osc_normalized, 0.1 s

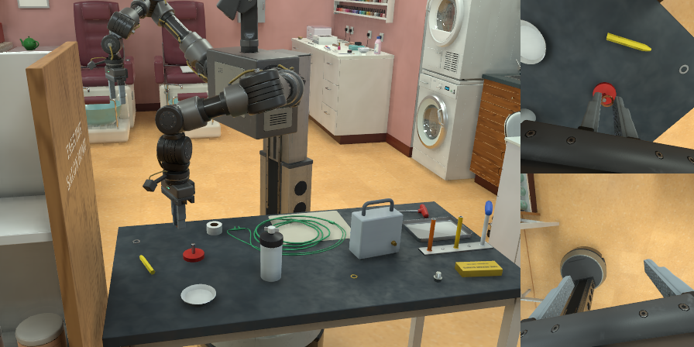R 419 -391 305, 0 0 -100, 0 -100 0, 110. L 523 401 120, 0 0 -100, 1 -100 0, 19. Base. Camera 1005 1549 723, -51 -79 -35, -84 54 0

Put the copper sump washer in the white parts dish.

[0.000, 0.000, 0.000, 0.000, 0.000, 0.000, -1.00, 0.000, 0.000, 0.000, 0.000, 0.000, 0.000, 0.70, -0.003, 0.000, -0.001]
